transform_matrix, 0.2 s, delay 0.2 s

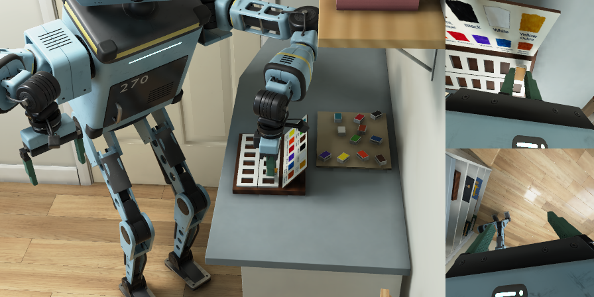R 420 -426 278, 0 0 -100, 0 -100 0, 110. L 535 110 68, 0 0 -100, 69 -73 -1, 21. Base. Camera 1687 -822 1286, -66 44 -61, 59 81 -5
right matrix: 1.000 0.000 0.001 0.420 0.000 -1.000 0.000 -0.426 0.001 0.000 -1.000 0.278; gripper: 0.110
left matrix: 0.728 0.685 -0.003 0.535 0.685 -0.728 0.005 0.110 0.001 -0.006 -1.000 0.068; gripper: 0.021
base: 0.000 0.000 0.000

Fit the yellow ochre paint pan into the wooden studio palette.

left matrix: 0.652 0.758 0.000 0.537 0.758 -0.652 0.003 0.102 0.002 -0.002 -1.000 0.060; gripper: 0.015
